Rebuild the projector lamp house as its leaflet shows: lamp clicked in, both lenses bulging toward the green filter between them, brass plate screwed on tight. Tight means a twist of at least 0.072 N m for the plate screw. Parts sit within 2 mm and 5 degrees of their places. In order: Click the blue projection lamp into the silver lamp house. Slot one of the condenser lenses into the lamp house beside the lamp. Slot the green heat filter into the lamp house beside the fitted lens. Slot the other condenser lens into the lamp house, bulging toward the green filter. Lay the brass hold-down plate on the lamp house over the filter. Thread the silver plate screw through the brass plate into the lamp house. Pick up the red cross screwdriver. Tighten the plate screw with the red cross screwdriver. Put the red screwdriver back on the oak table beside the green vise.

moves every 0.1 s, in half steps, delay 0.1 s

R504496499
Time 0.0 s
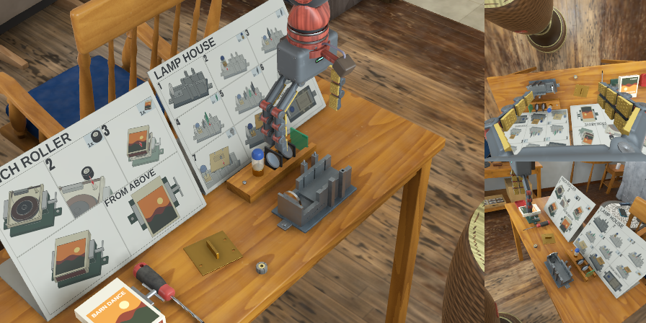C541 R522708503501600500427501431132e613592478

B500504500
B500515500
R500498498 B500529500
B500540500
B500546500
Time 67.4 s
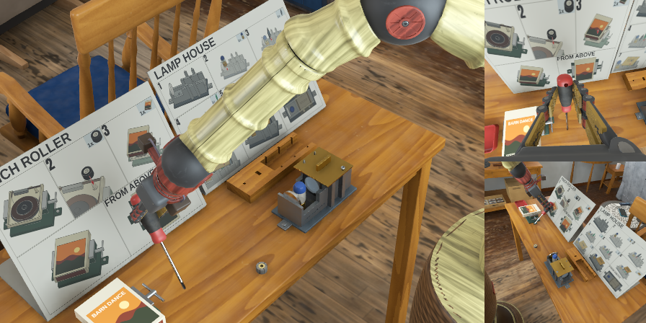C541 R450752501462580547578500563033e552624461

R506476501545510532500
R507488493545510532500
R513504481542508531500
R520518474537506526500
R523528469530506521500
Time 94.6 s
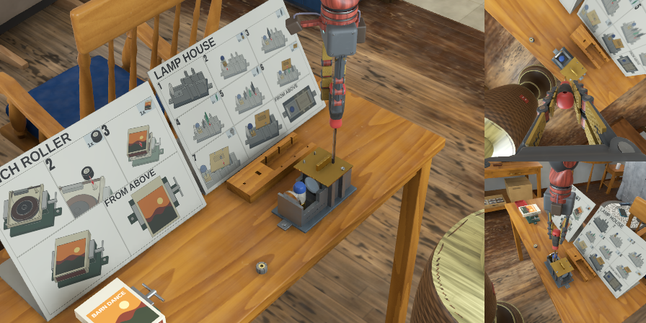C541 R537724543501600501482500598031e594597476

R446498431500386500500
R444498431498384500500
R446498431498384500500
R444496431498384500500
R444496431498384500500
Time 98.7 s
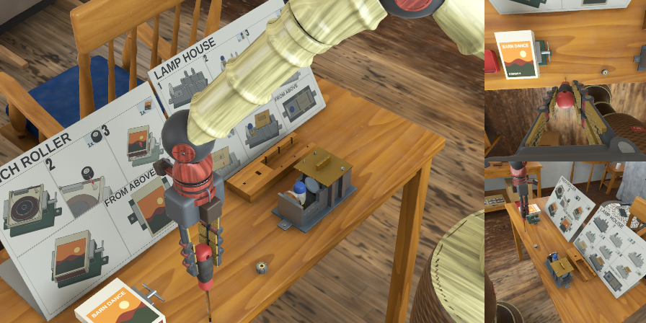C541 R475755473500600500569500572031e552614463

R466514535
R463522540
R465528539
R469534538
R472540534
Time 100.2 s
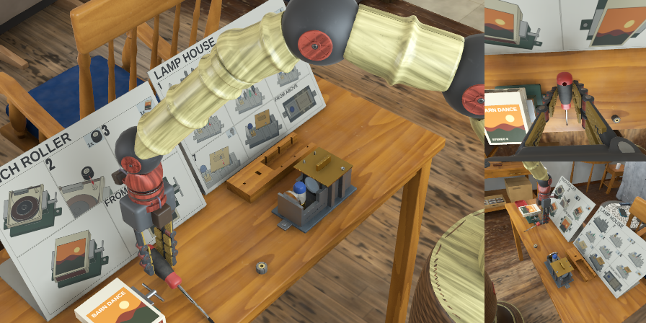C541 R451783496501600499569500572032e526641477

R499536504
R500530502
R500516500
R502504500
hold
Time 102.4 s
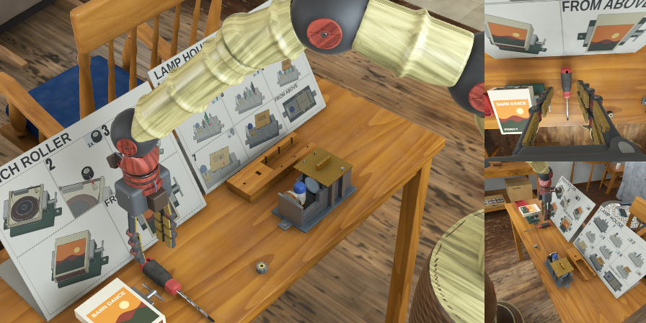C541 R450770497500600500569500572055e531634476

R502452500
R502476502
hold
hold
R502496500
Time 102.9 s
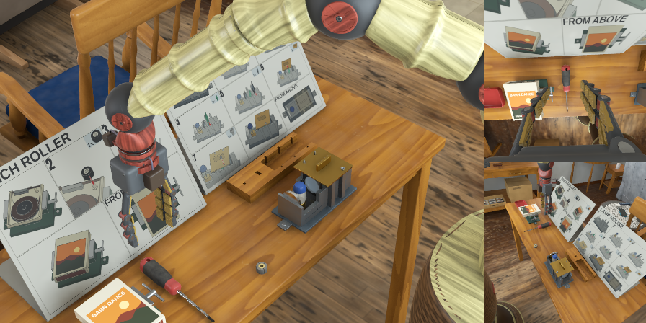C541 R450760497500600500569500572069e534629475

hold
hold
R504496499
hold
hold
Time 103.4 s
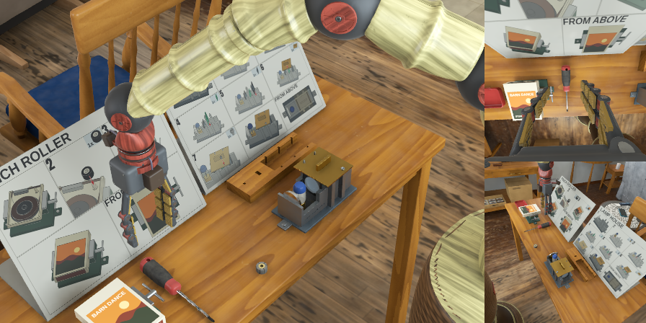C541 R450760497500600500569500572069e534629475

hold
hold
hold
hold
hold
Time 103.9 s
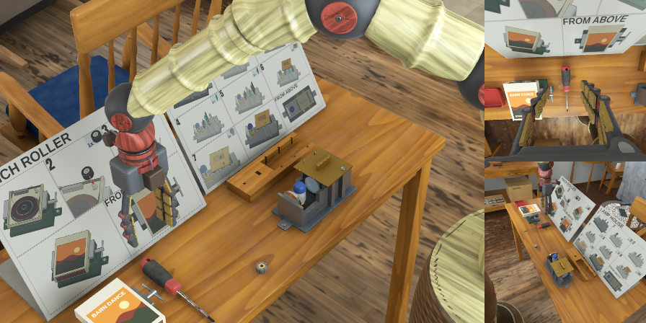C541 R450760497500600500569500572069e534629475

done
